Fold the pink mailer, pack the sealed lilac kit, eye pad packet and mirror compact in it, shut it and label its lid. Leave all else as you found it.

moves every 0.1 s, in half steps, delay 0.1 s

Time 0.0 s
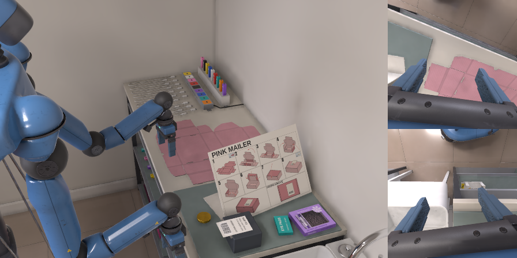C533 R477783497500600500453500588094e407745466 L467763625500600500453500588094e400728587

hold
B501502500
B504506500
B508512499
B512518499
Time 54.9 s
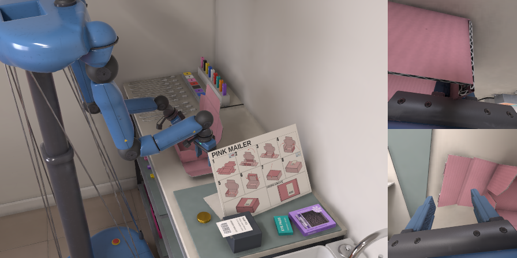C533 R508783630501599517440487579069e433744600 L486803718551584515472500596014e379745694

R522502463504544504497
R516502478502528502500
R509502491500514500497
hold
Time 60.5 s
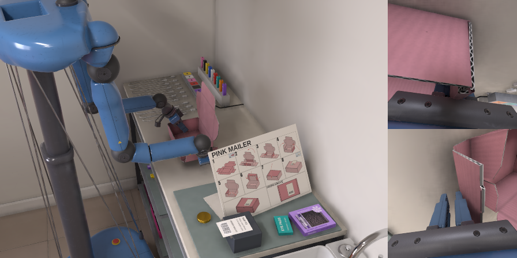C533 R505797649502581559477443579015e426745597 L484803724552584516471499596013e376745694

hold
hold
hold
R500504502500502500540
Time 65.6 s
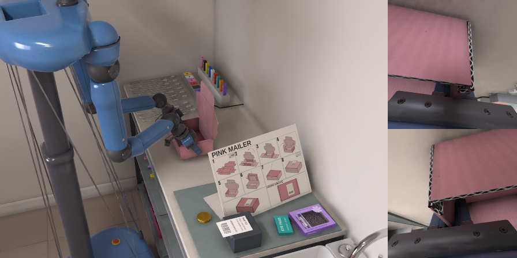C533 R501800670552584515472501596014e421745598 L484803723553584514472501596013e376745694

hold
R500498500502500500500
hold
hold
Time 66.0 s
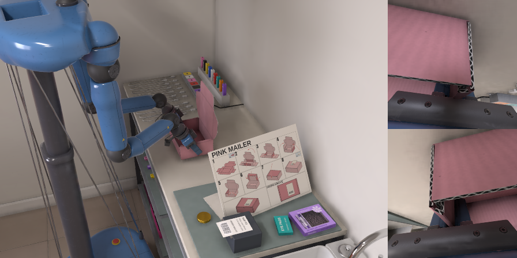C533 R501800670552584515472501596013e421745598 L484803723553584514472501596013e376745694

hold
hold
R498502500502500500506
R498510500
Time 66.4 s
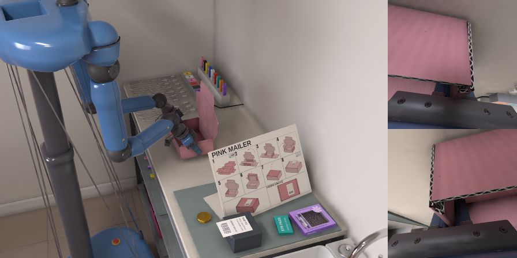C533 R501800670552584514472501596013e421745599 L484803723553584514472501596013e376745694

R500516500
R500518498502500500500
R500520498
R500526496
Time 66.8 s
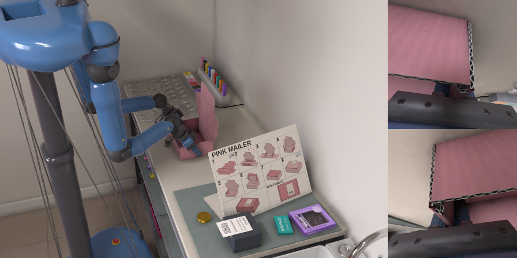C533 R501802670551584516471500596013e421745599 L484803723552584516471500596013e377745694

R499534494
R499540494
R499542492500502498506
R497542492
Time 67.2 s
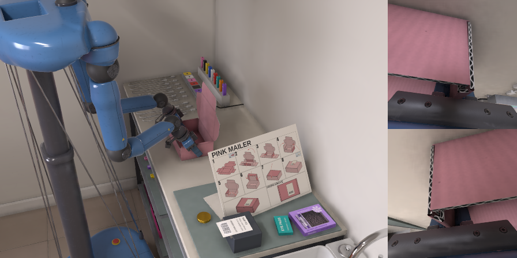C533 R501803670551584516471499596014e422745599 L483804724549586516470500595013e378745695

R499538492498502496506
hold
hold
hold
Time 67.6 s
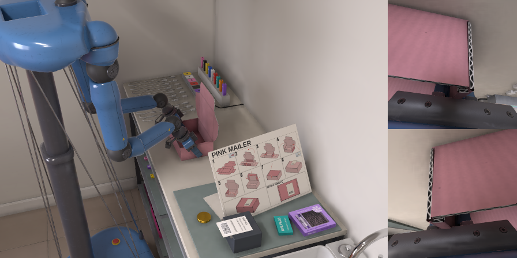C533 R501804670550585516471499596014e422745600 L483804724549586516470500595013e378745695

hold
R504502502500500500500 L504502502500500500500
hold
hold
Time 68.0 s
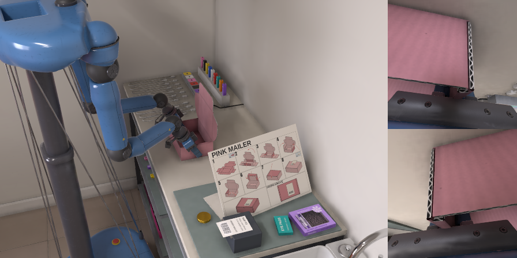C533 R501804670548586515471499596014e422745600 L483804724549586515471500596013e378745695

R500502500
L498500498
hold
R500500500500500500500 L500500500500500500500
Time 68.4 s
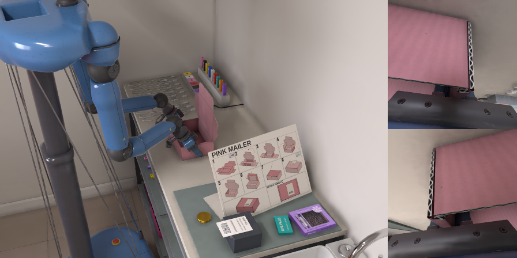C533 R501804670549586516470499595014e422745600 L484804724549585516470500595013e378745695

hold
hold
hold
R500500500500500498540 L502500500500500500515
R500500500500500500540
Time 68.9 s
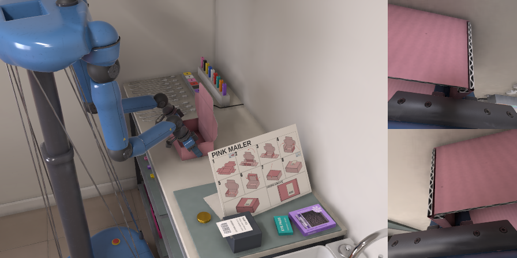C533 R501804670548586516470499595014e422745600 L484804724549586516470500595013e378745695

R500500500500500500540 L500500500
R502500500500500498540
R500500500500500498540
R500502500502500500540
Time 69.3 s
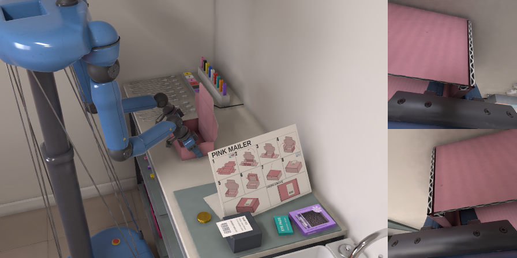C533 R501804670548586516470500595035e422745600 L484803724549586516470500595028e378745695

R500502500502500500537
hold
hold
hold
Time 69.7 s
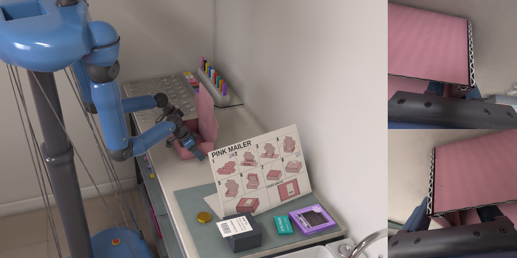C533 R501804671548586516470499595085e422745600 L484803724549586516470500595028e378745695

R500498498499502494500 L502490500502502496500
R499490494501504490500 L502460498501504494500
R497470492501502494500 L502428498
R497434494 L502402496504504498500
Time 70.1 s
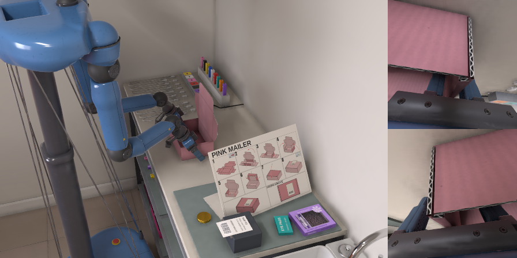C533 R501803670551584515472500596086e421745599 L484799724551584515471500596028e377745694

R500404498 L505390491510512501500
R504394504504500502500 L514390484521530504500
R511394509509500505500 L521394477531544504500
R520396516513500509500 L525398473537550506500
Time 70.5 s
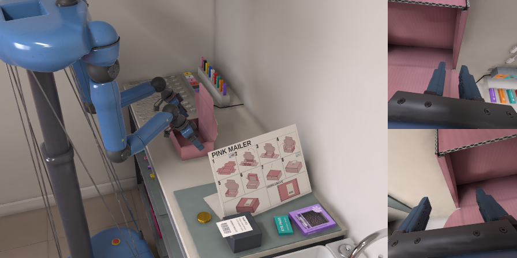C533 R501784669552584517472498596086e421745598 L485776722553583516483492598028e378745695

R525398521517498508500 L527402469539552505500
R527398523519496508500 L528402468539552505500
R527398521517494508500 L527398469539550505500
R525396521517490506500 L526396467541550505500
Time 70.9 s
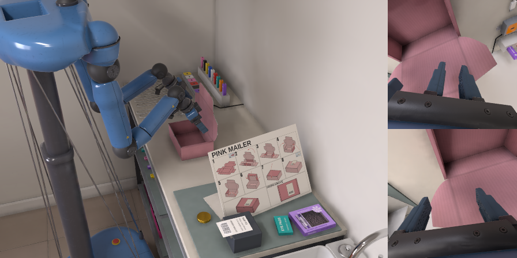C533 R506761674546584528471485594086e428744605 L491754715557580519522464591028e387744695

R525398523515486504500 L528394466541550507500
R525402521512484503500 L528394466541550507500
R522410520510484503500 L525402469537544506500
R518430514508486501500 L519424476529534507500
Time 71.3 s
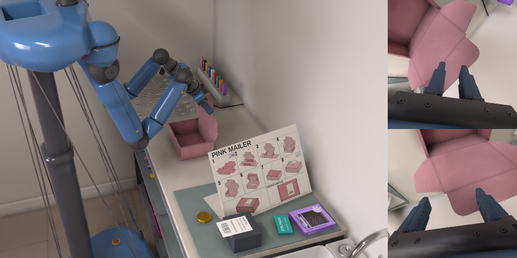C533 R511738678540582542462473589086e440741614 L497730708561576521554441560028e402740694

R511454509504490500500 L514448484519522504500
R502478504 L505474493508510501500
R498494502
hold
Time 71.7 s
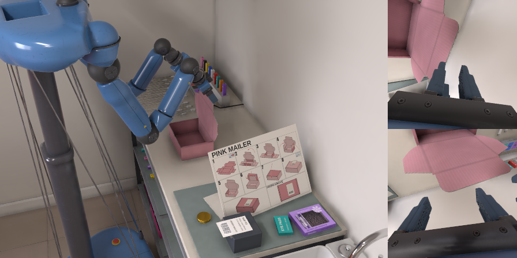C533 R514728680536580547456470584086e448737618 L500718704563575521565435540028e412736692

hold
hold
hold
L502502498
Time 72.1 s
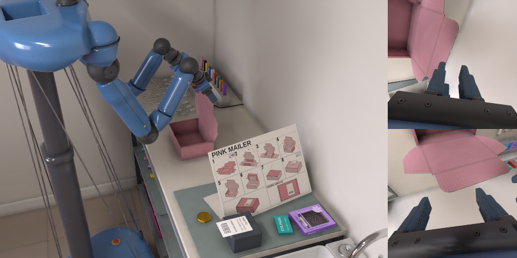C533 R514728681536580547456470585086e448737618 L499718704563575521564435540028e412736692

R500500498
hold
hold
R500500500
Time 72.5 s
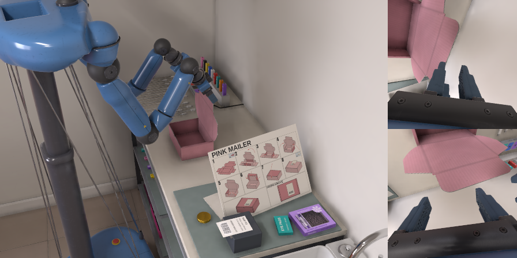C533 R514728680536580547456470585086e448737618 L500719704563575521564435540028e412736692

B500497500
B499490499
B498482498
B497474498
B496467497
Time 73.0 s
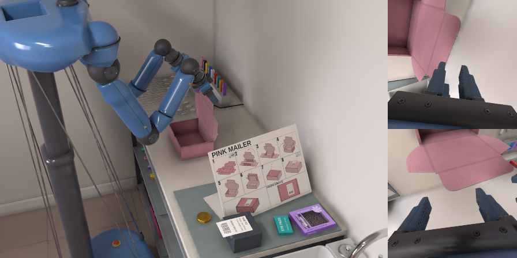C533 R515728678537580547456471585086e449737614 L501719701563575521564435540028e413736688

B495461496
B494456496
B494452496
B494449495
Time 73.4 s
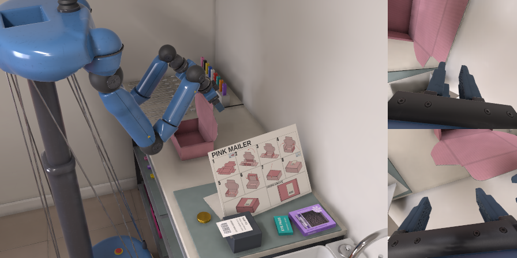C533 R521728659537580547457470585086e454737597 L507719682563575520565435539028e419736672

B494447495
B493447495
B493447495
B494449495
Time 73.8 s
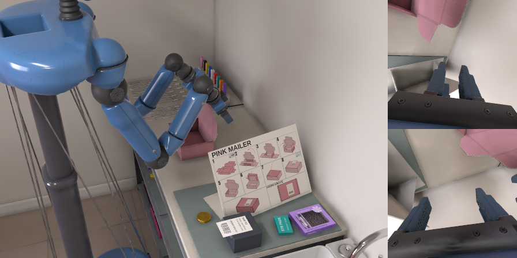C533 R529728634538580546458470586086e461737574 L516719658563575519566435538028e427736649

B494452496
B494457496
B495462496
B497468497
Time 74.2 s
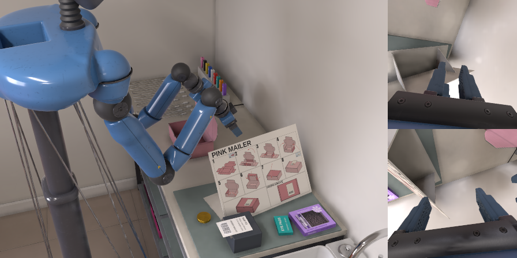C533 R536728611538580546459470586086e467737552 L523719635563575519566435537028e434736628

B497476498
R498500504500500500500 B498484498
B499491499
B500494500
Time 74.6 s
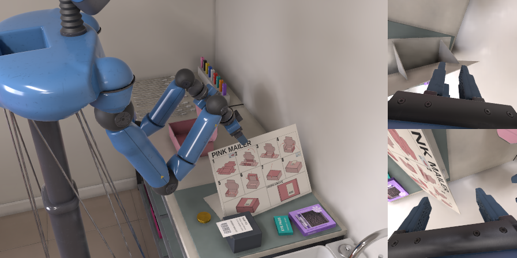C533 R540728599538580546460469586086e470737541 L527719623564575518566435536028e438736617

B499487499
B498474497
B498463496
B498458495
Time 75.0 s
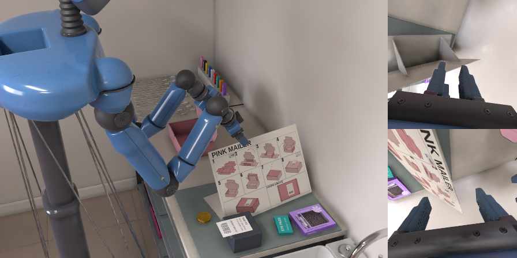C533 R541728595539580545460471587086e472737534 L528719620564575517566435537028e440736610

B497458495
B497464496
B499475497
B500489499
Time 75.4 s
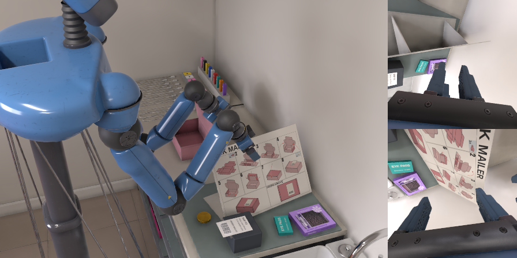C533 R549728572539580546462469587086e478737516 L536719596564575517567435535028e447736593

hold
B500501500
B500498499
B499496499
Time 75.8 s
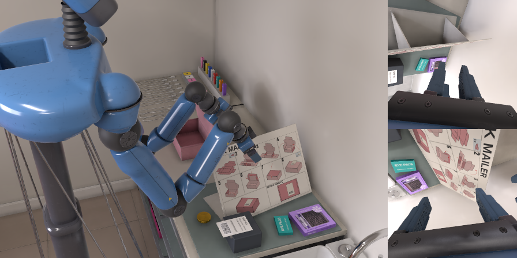C533 R549728572540580545462470587086e478737514 L536719596564575517567435536028e448736590

B499495499
B500495499
B500494500
B500494500
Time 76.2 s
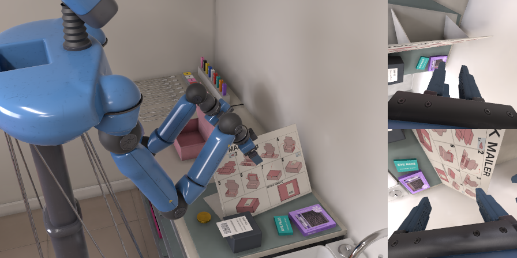C533 R550728568540580545462469587086e479737512 L537718592564575517567435535028e448736588

B500494500
B500493499
B499491499
B499491499
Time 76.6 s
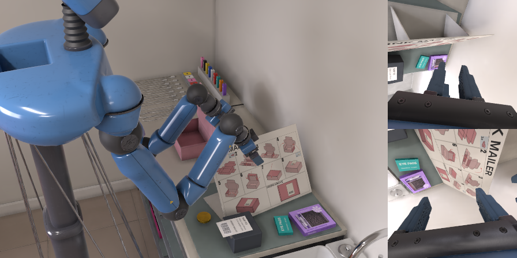C533 R550728567540580545462470588086e480737509 L538719591564575516567435535028e449736586

B499491499
B499490499
B500490499
B500490499
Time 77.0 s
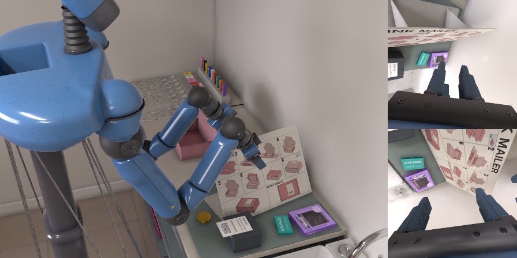C533 R552728561540580545463470588086e481737504 L539719585564575516567435535028e451736581

B499490499
B499489499
B500489498
B500489498
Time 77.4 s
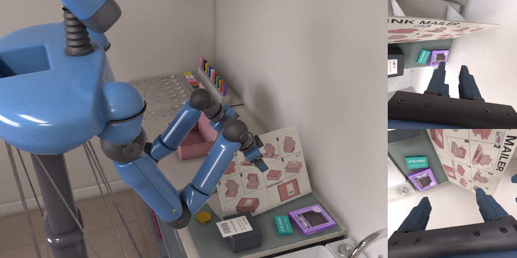C533 R553728557540580544463470588086e482737500 L541719581564575516568435535028e452736577

B499490499
B499490499
B499490499
B500491499
